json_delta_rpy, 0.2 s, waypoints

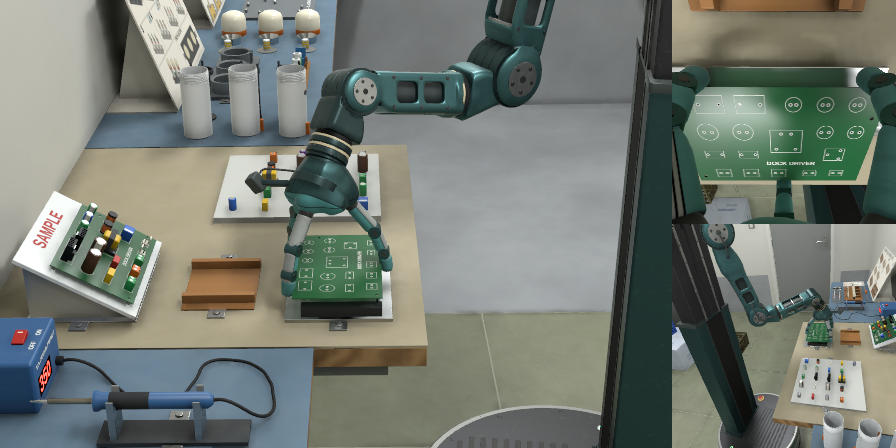R 377 287 22, 5 1 -100, -37 -93 -3, 148, tips 0 -81 153, 68 39 153, -80 46 148. Base. Camera 115 1656 749, 15 -89 -43, -99 -16 -2

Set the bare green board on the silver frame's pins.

{"arm": {"position": {"x": -0.9, "y": -0.1, "z": -5.1}, "rotation": {"roll": 0.0, "pitch": -0.1, "yaw": 0.1}, "grip": 0.92, "thumb": {"thumb_x": 0.0, "thumb_y": 5.2, "thumb_z": 1.3}, "index": {"index_x": -8.7, "index_y": -5.1, "index_z": 2.6}, "middle": {"middle_x": 20.2, "middle_y": -10.7, "middle_z": 7.1}}}
